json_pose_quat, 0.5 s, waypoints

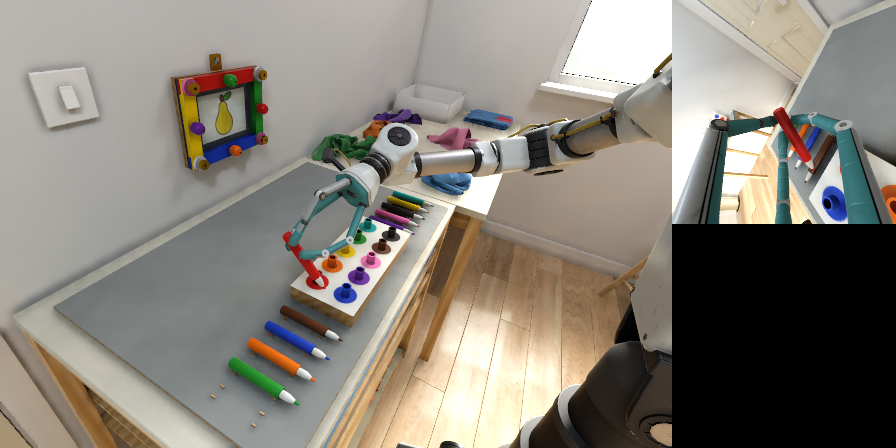R 495 1 165, 18 90 -39, -2 -39 -92, 21, tips 0 -17 198, 16 9 199, -14 6 199. Base. Camera 234 390 529, 37 -75 -56, -86 -50 9
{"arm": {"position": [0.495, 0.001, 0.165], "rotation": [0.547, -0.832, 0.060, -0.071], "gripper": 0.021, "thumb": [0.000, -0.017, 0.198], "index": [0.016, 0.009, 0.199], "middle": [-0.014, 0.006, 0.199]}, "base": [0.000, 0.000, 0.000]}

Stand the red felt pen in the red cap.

{"arm": {"position": [0.479, -0.057, 0.191], "rotation": [0.635, -0.716, -0.056, -0.285], "gripper": 0.006, "thumb": [0.000, -0.016, 0.198], "index": [0.011, 0.006, 0.197], "middle": [-0.011, 0.006, 0.198]}}
